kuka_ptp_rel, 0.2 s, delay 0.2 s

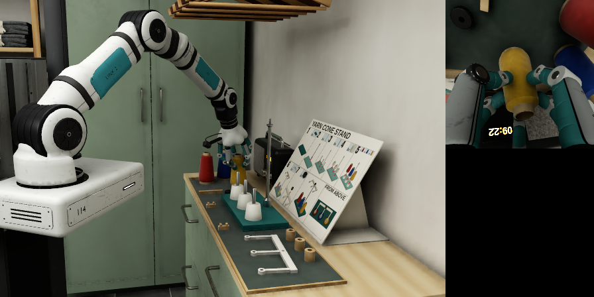R joints -74 46 78 0 35 -8, 266 706 102, 11 36 -93, 11 92 37, 41, tips 0 -28 146, 26 -8 146, 17 23 146, -18 23 146, -25 -8 145. Torso joints 661. Base. Camera 691 -740 463, -31 93 -20, 95 32 1

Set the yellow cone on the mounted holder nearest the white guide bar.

PTP_REL {A1 0.25, A2 -5.25, A3 2.35, A4 -1.12, A5 3.56, A6 3.15}
GRIP(26.1)
